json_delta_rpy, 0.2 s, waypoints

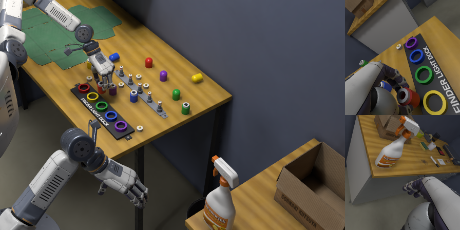R 565 -268 306, 0 0 -100, 100 0 0, 96, tips 15 -12 123, 21 106 124, 4 106 125, -13 107 122, -28 104 102. L 338 436 79, 1 0 -100, -81 59 -1, 24, tips 15 -25 124, 24 -65 125, 6 -63 125, -10 -41 57, -22 -41 51. Base. Camera 747 -1085 1393, -5 73 -69, 99 12 5

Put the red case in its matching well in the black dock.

{"right": {"position": {"x": -0.2, "y": 0.2, "z": 0.3}, "rotation": {"roll": -0.1, "pitch": 0.0, "yaw": 0.0}}, "left": {"position": {"x": -56.2, "y": 23.1, "z": 5.0}, "rotation": {"roll": -0.2, "pitch": 0.5, "yaw": 2.5}, "grip": 0.10, "thumb": {"thumb_x": 2.0, "thumb_y": -16.0, "thumb_z": -3.7}, "index": {"index_x": -1.4, "index_y": 9.5, "index_z": -2.7}, "middle": {"middle_x": -0.2, "middle_y": 6.5, "middle_z": -2.5}, "ring": {"ring_x": -1.0, "ring_y": -0.7, "ring_z": -0.8}, "little": {"little_x": 0.6, "little_y": 0.8, "little_z": 0.6}}}
